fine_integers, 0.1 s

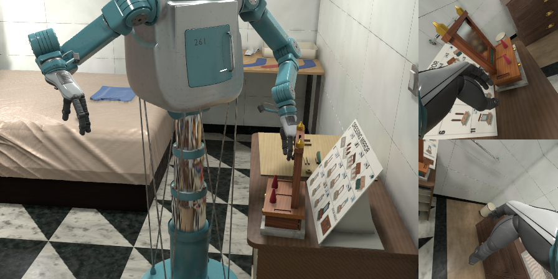R 189 -540 395, -1 1 -100, 100 -1 -1, 96, tips 15 -12 123, 21 106 124, 4 106 125. L 337 180 151, 2 -1 -100, -90 44 -3, 34, tips 15 -23 124, 24 -71 126, 6 -71 125. Base. Camera 1310 -1065 832, -69 62 -38, 66 75 1
18913,-54028,39535,-22256,-22051,-18,9600,1503,-1205,12306,2121,10566,12424,405,10634,12532,33693,18035,15088,-16563,26530,-388,3353,1452,-2252,12434,2369,-7103,12550,600,-7106,12488,0,0,0

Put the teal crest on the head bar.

18929,-54016,39511,-22258,-22052,-11,9600,1500,-1198,12309,2123,10560,12426,403,10630,12534,34607,22568,13093,-17073,26105,-514,3358,1466,-2305,12433,2366,-7110,12548,553,-7062,12483,12,-6,-1
